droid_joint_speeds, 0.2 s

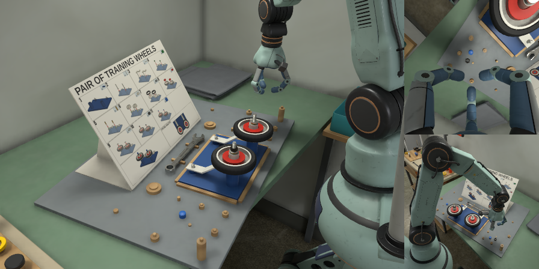R joints 39 7 123 9 43 -55, 282 -236 155, 1 0 -100, 99 16 1, 30, tips 0 -23 132, 20 11 133, -20 11 132. Torso joints 240. Base. Camera 35 789 644, 35 -77 -53, -91 -42 0

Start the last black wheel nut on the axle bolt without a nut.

[0.12, 0.43, -0.03, 0.10, -0.39, -1.00, 0.79, 0.000, 0.000, 0.000, 0.000, 0.000, 0.000, 0.000, 0.000, 0.000, 0.000, 0.000, 0.000, 0.00]
